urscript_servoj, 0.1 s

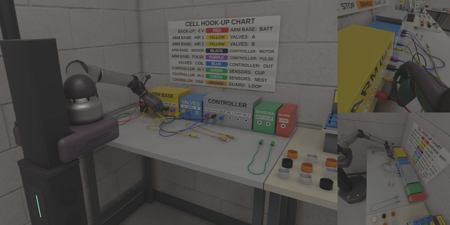R joints -53 86 -68 62 36 51 117, 711 143 45, 49 7 -87, -5 -99 -10, 0, tips 16 39 106, 18 59 108, 6 44 69, -10 40 62, -21 39 56. Torso joints 697. Base. Camera -540 -782 509, 79 54 -29, 56 -83 -4
servoj([-0.9214, 1.5045, -1.1843, 1.0820, 0.6262, 0.8968, 2.0503])
rq_move(255)
set_thumb([0.016, 0.039, 0.106])
set_index([0.018, 0.059, 0.108])
set_middle([0.006, 0.044, 0.069])
set_ring([-0.010, 0.040, 0.062])
set_little([-0.021, 0.039, 0.056])
set_torso([0.697])
set_base([0.000, 0.000, 0.0000])

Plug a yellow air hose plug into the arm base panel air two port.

servoj([-0.9020, 1.5121, -1.1820, 1.0548, 0.6272, 0.8941, 2.0510])
set_thumb([0.019, 0.051, 0.099])
set_index([0.020, 0.046, 0.101])
set_middle([0.006, 0.044, 0.066])
set_ring([-0.010, 0.041, 0.060])
set_little([-0.021, 0.040, 0.054])
set_base([0.000, 0.000, 0.0001])
